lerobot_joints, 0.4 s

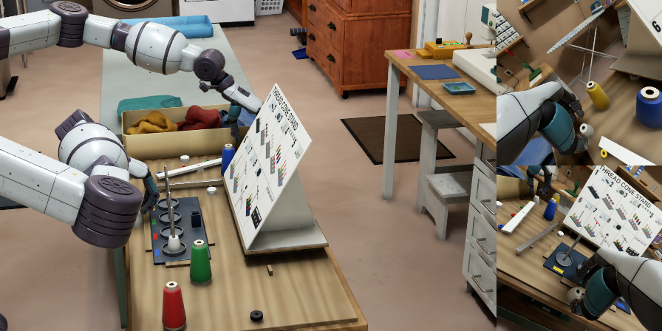R joints 96 27 -94 131 31 -101 102, 522 52 65, 0 0 -100, 100 -4 0, 34, tips 21 31 153, 34 85 155, 9 85 154. L joints 113 56 -102 77 88 -37 6, 879 418 78, 0 0 -100, -95 30 0, 39, tips 21 -28 153, 33 -88 155, 9 -88 154. Torso joints 443. Base. Camera 563 -1747 971, 13 90 -41, 99 -15 -2
{"right_j1.pos": 95.9, "right_j2.pos": 27.4, "right_j3.pos": -94.2, "right_j4.pos": 131.4, "right_j5.pos": 31.1, "right_j6.pos": -101.5, "right_j7.pos": 102.1, "right_grip.pos": 29, "right_thumb_x.pos": 21.5, "right_thumb_y.pos": 30.6, "right_thumb_z.pos": 153.1, "right_index_x.pos": 33.9, "right_index_y.pos": 85.4, "right_index_z.pos": 154.8, "right_middle_x.pos": 8.8, "right_middle_y.pos": 85.0, "right_middle_z.pos": 154.5, "left_j1.pos": 112.8, "left_j2.pos": 56.5, "left_j3.pos": -102.1, "left_j4.pos": 77.3, "left_j5.pos": 87.8, "left_j6.pos": -37.4, "left_j7.pos": 5.6, "left_grip.pos": 33, "left_thumb_x.pos": 20.8, "left_thumb_y.pos": -28.2, "left_thumb_z.pos": 153.0, "left_index_x.pos": 33.3, "left_index_y.pos": -88.1, "left_index_z.pos": 154.5, "left_middle_x.pos": 8.9, "left_middle_y.pos": -87.5, "left_middle_z.pos": 154.5, "t1.pos": 443.5, "forward.pos": 0.0, "left.pos": 0.0, "turn_left.pos": 0.0}

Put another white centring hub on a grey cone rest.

{"right_j1.pos": 94.9, "right_j2.pos": 27.6, "right_j3.pos": -95.7, "right_j4.pos": 130.3, "right_j5.pos": 29.5, "right_j6.pos": -99.7, "right_j7.pos": 102.6, "right_grip.pos": 29, "right_thumb_x.pos": 21.6, "right_thumb_y.pos": 30.6, "right_thumb_z.pos": 153.1, "right_index_x.pos": 33.9, "right_index_y.pos": 85.4, "right_index_z.pos": 154.8, "right_middle_x.pos": 8.8, "right_middle_y.pos": 84.8, "right_middle_z.pos": 154.5, "left_j1.pos": 112.8, "left_j2.pos": 56.5, "left_j3.pos": -102.1, "left_j4.pos": 77.3, "left_j5.pos": 87.8, "left_j6.pos": -37.4, "left_j7.pos": 5.6, "left_grip.pos": 33, "left_thumb_x.pos": 20.9, "left_thumb_y.pos": -28.1, "left_thumb_z.pos": 153.0, "left_index_x.pos": 33.3, "left_index_y.pos": -87.5, "left_index_z.pos": 154.4, "left_middle_x.pos": 8.9, "left_middle_y.pos": -87.5, "left_middle_z.pos": 154.5, "t1.pos": 443.4, "forward.pos": 0.0, "left.pos": -0.1, "turn_left.pos": 0.0}
